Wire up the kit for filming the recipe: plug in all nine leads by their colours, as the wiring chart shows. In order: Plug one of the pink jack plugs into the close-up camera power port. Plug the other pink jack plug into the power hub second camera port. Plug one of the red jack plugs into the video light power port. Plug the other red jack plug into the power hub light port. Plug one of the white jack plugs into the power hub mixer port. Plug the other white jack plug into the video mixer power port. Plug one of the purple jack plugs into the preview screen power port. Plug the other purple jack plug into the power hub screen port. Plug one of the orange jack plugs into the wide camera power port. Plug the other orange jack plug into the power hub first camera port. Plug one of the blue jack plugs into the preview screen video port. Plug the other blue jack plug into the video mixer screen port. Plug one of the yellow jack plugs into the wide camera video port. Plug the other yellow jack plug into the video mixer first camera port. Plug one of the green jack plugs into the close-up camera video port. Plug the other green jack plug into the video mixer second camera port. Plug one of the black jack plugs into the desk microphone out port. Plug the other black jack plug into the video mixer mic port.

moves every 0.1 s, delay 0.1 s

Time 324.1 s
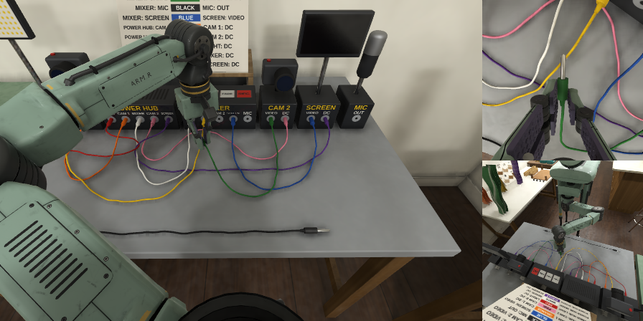C546 R475605368498600503589500546012e427555292 E500546

R511503532501517500500e517506525
R510507530501518500500e516508523
R509512527501517500500
R508516522501515500500
R506518518501513500500
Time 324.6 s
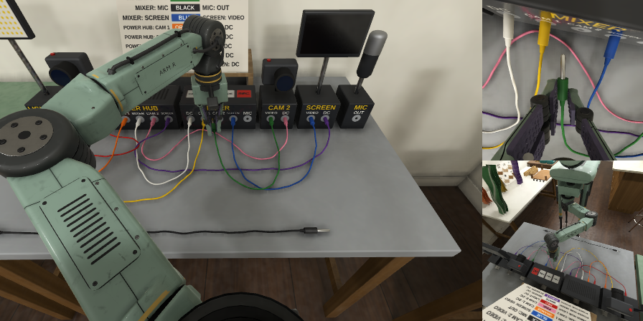C546 R481608384500600504599500515012e436558305 E500546

R503512510501508500500
hold
hold
hold
R500500503
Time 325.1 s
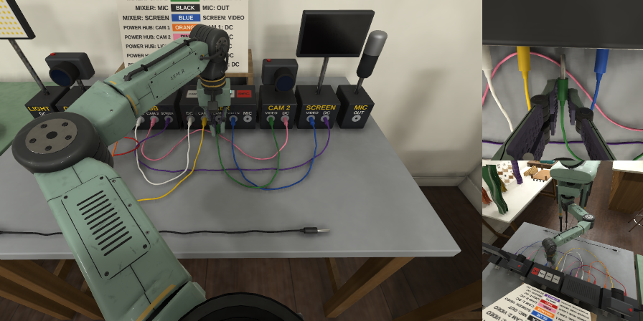C546 R483613389500600505600500503012e438562308 E500546

R500500506500501501500
R500500508
R500500508
R499500509
R500500511
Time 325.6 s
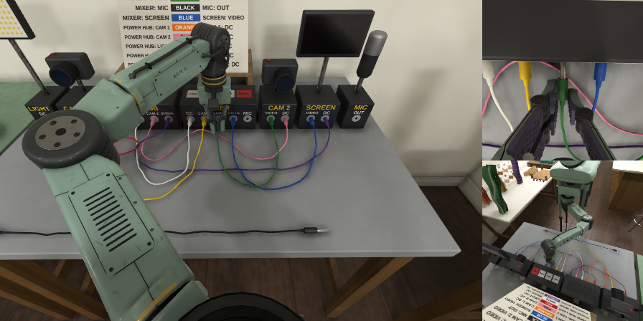C546 R483613392500600505600500502012e440562310 E500546

R500500512
R500500513e508498506
R500500513e509498507
R500501515e509501508
R500500514e506500505
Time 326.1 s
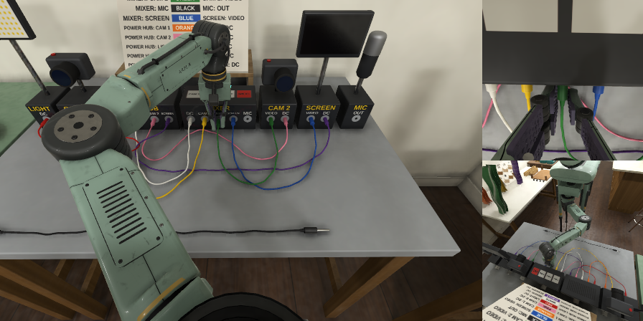C546 R483613397500600503600500502012e445562314 E500546

R500500507
hold
hold
R500500502
R500500499
R500500498
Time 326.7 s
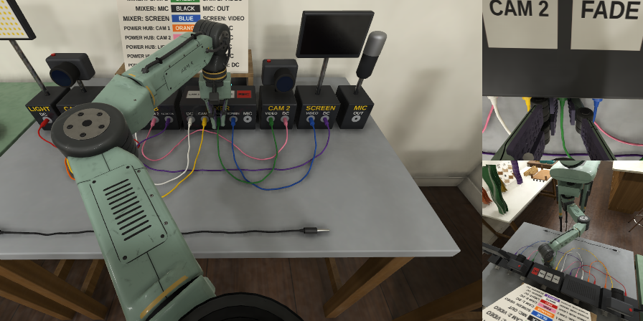C546 R483613399499600504600501502012e445563314 E500546

hold
hold
R500499499500500500510
hold
hold
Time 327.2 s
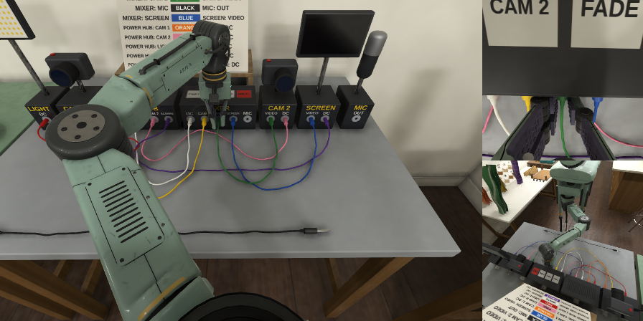C546 R482613398499600505600500502013e445563314 E500546

hold
hold
hold
R503488490500505500500
R506478480500510500500
R510479472500514500503e488488486
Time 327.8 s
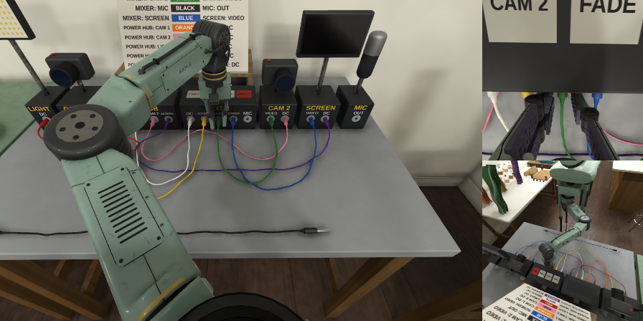C546 R483612397500600505600500499023e444562313 E500546

R515489469499517500500e487492485
R520496467499518500500e488497487
R523497464499519500500e488500488
R526498462499519499500e490500490
R528500462499519499500e492500492
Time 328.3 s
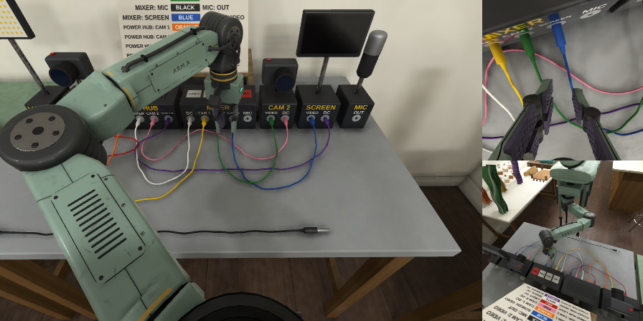C546 R493605378501600505594501466025e436558305 E500546

R528501463499518500500e494501494
R528500462499518500500e496501496
R528500463499518500500e498501498
R528500463499519500500e499502500
R528500462499519499500e501501501
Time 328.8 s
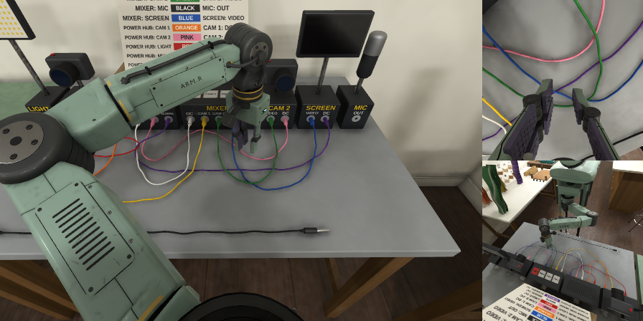C546 R507605358502600505578501437025e434558303 E500546

R528500461499519499500
R528500462499519500500
R528500463499518500500
R528500463499518500500
R528500463499518499500e510498510
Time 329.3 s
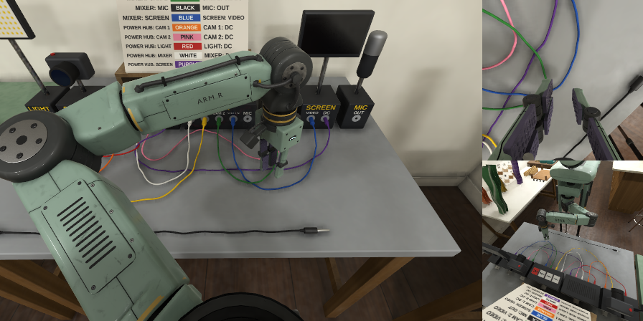C546 R521605340504600503555501416025e436559305 E500546

R528501463499519499500
R527501464500519500500
R525503465500519500500
R522505469499518500500
R520509473499518499500e516503513
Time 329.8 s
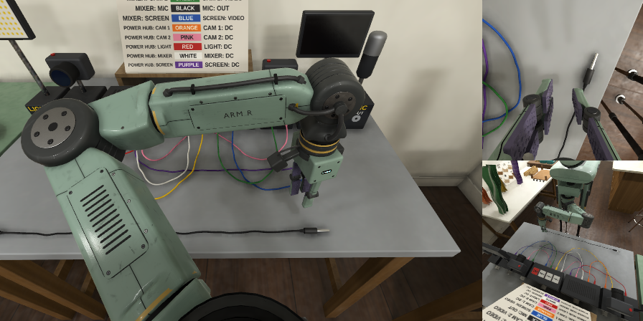C546 R535606321504600502524501403026e443558312 E500546

R516512479499517499500
R509508487499511500500
hold
hold
hold
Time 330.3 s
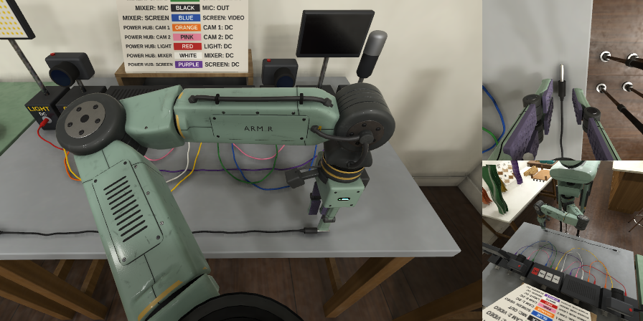C546 R542609311505600500500500400026e449560317 E500546

R492510501
R486520502
R487523501
R493520500
R497519500
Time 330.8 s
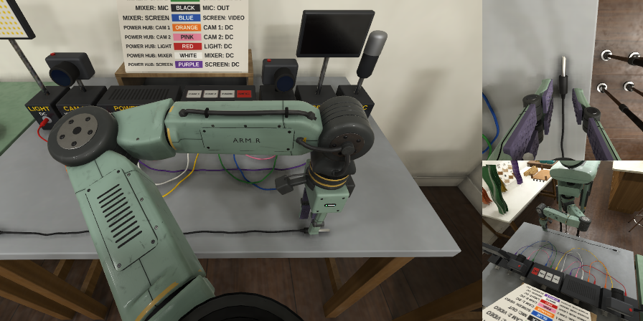C546 R538616312505600500501500400025e445565314 E500546

R499516500501500500500
R500509500
R500504500
hold
R500500500500500500474
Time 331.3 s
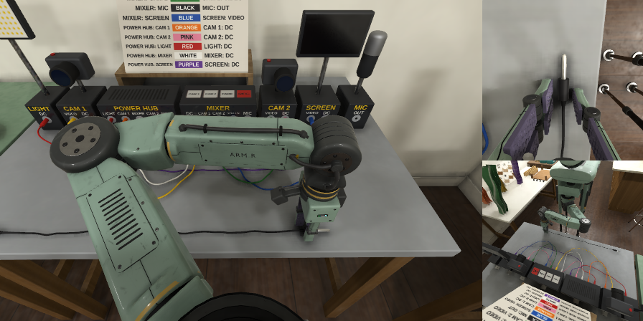C546 R537623312505600500501500400025e444568314 E500546

hold
hold
hold
hold
hold
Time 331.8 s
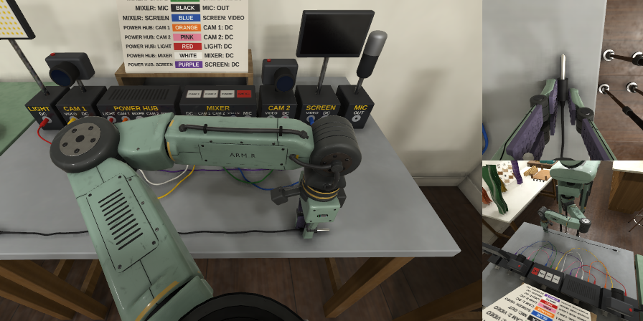C546 R537623312505600500501500400013e444568314 E500546

hold
hold
hold
hold
R500484500499494500500e501488498
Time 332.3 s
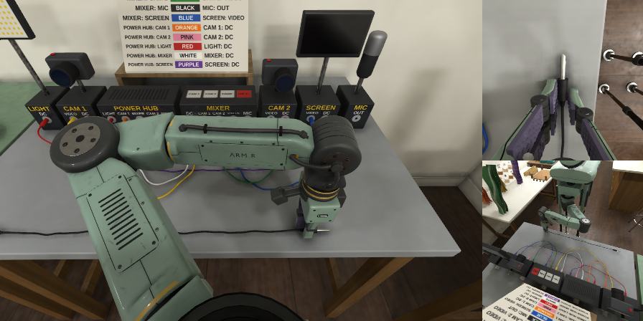C546 R537623312505600500501500400012e444568314 E500546

R502468502498489500500e501478497
R508461511498486500500
R515464521498484500500
R521476530498483499500
R525489535498482499500
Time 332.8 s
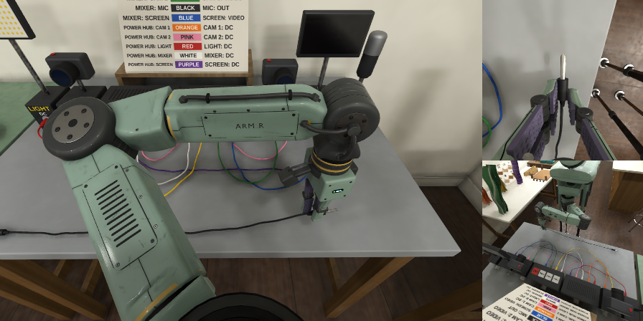C546 R540608316505600499520498402012e447559315 E500546

R527497537498481499500e526491514
R528499537498481499500e526491513
R527500537499481498500
R527500538499480498500
R527500538499481499500
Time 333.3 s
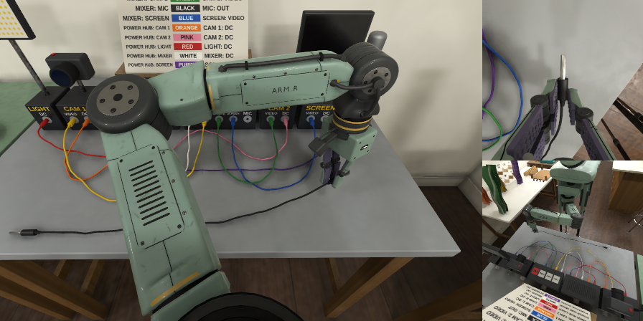C546 R555605337508600496555492417012e464555323 E500546

R527500537499481499500e528497510
R527500537500481498500e528497509
R527500537500481497500e528500509
R527500538499481497500e530501509
R527501538499481498500
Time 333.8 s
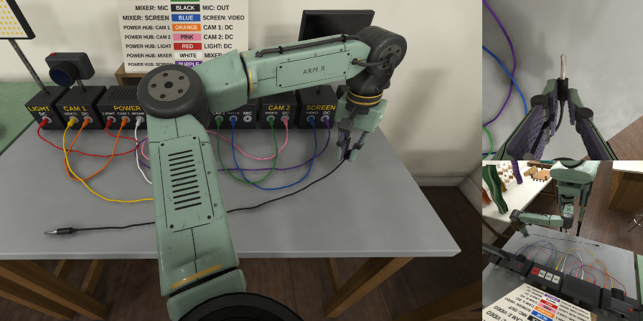C546 R568605355511599496578489438012e477554328 E500546

R527501537500481498500
R527501537500480498500
R527502537501481497500
R526504536501481497500e534503503
R524508534501481497500
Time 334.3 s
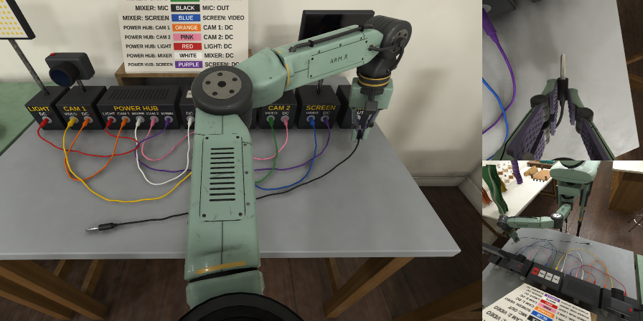C546 R583605375516599499594485468012e495557332 E500546

R521511530501481498500
R517517524501483498500
R513520517501485498500
R506514510501491499500
hold
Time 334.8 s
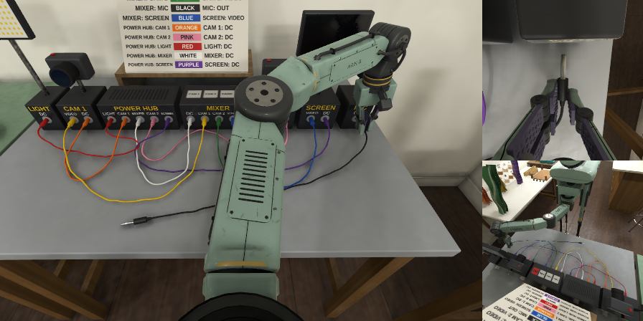C546 R593612389519598504598481500012e509561332 E500546

hold
hold
R500500503
R500500506500500499500
R500500508
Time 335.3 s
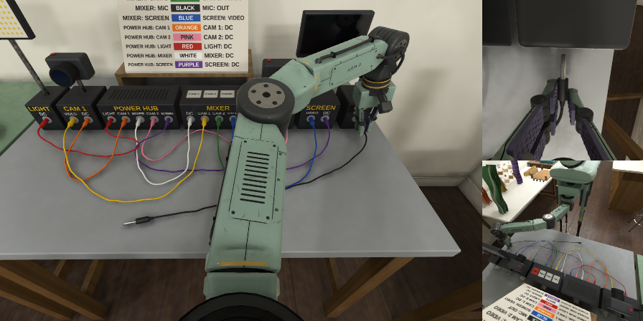C546 R593613390519598505598481502012e510562332 E500546

R500500508
R500500509
R500500511
R500500513
R500500514
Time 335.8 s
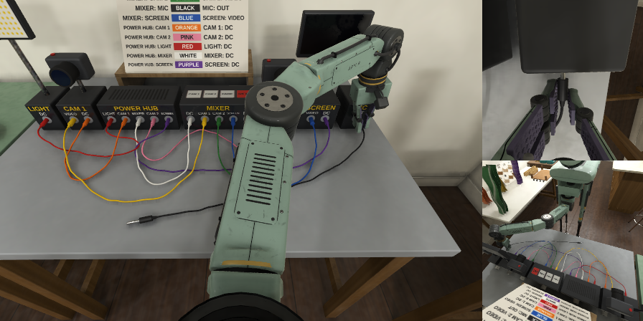C546 R593613395520598504598480502012e514563332 E500546

R500500514
R500500515
R500500512
hold
hold
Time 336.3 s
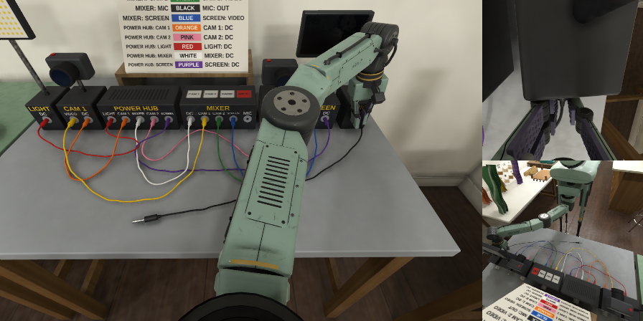C546 R593613399520598504598480502012e521565331 E500546

R500500502
R500500499
Re494495501
R500500499
hold
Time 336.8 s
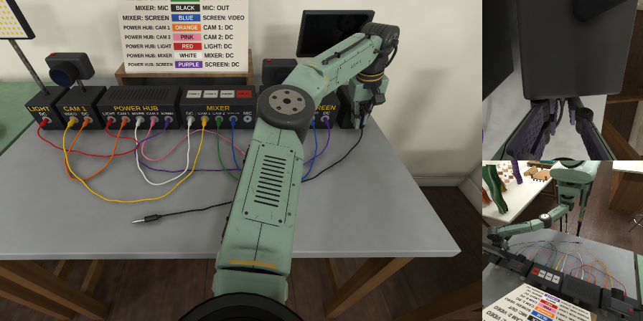C546 R593613399520598505598480502012e518564331 E500546

hold
R500499499500500500510
hold
hold
hold
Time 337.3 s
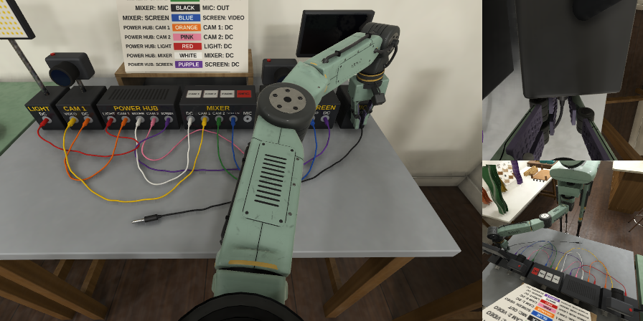C546 R593613399520598505598480502017e518563331 E500546

hold
hold
R496489491500495501500
R491478482499490501500
R483478476500486502503
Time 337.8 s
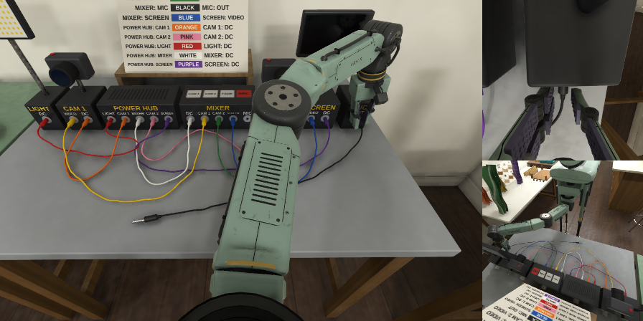C546 R591609395519598507598481509022e513560332 E500546

R475488473499483502500
R465496472499482502500e450481496
R456498473499483502500e447480492
R451499474498484502500e447490491
R450500475498485502500e448500491
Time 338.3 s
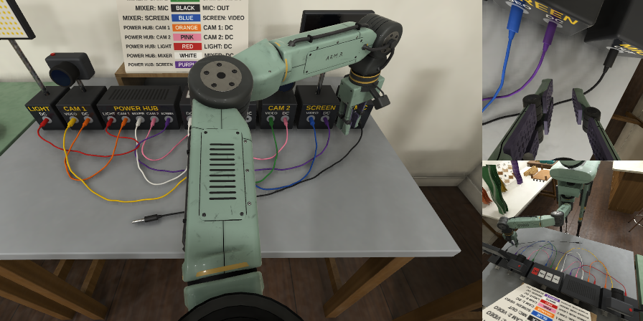C546 R575605382513598512592483536025e492552330 E500546

R450500476498486501500e451499488
R449500475498486501500e452497484
R448500475498485502500e453503483
R450501476498485502500e456506482
R449501477498485502500e458501478
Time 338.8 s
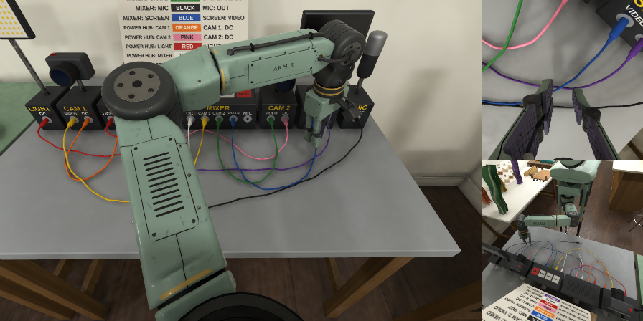C546 R548605369508599513579486559025e465551323 E500546

R450500476498486502500e460496474
R450500476498486501500e461495470
R450500476497485501500e462495467
R450500476497486502500e465496466
R449500475498486502500e466497463
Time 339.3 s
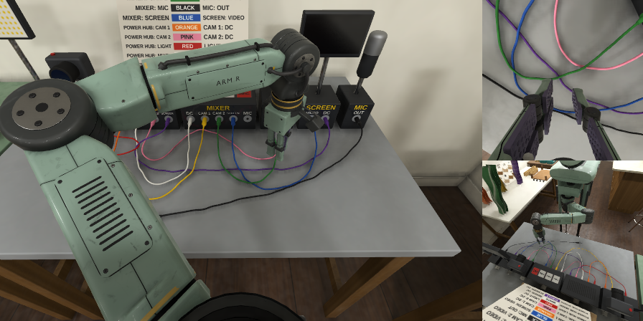C546 R522605357503599512561489579025e443550308 E500546

R450500476498486501500e468498460
R449500476498485501500
R450500476497485501500
R450500476497485501500
R450500476498486501500e478501453
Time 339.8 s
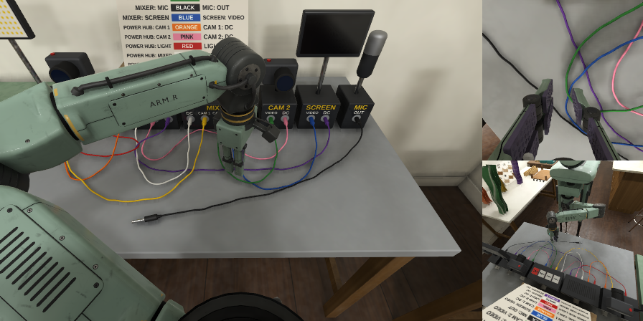C546 R493605343498600509535493593025e423550281 E500546

R450500476498486501500e481500451
R450501475498485501500e484502451
R450501476498485501500e487504452
R451500476497486501500e490505453
R451501476497485501500e494504456
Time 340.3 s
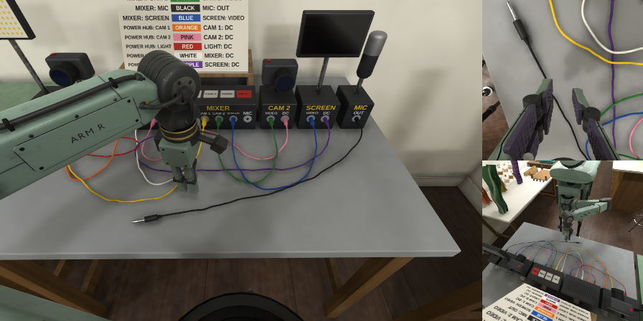C546 R469605331496600506512495599025e415551260 E500546

R454503478498484500500e497504459
R458506479498483500500
R466509483497482500500
R474511487497482501500
R487508493498489501500
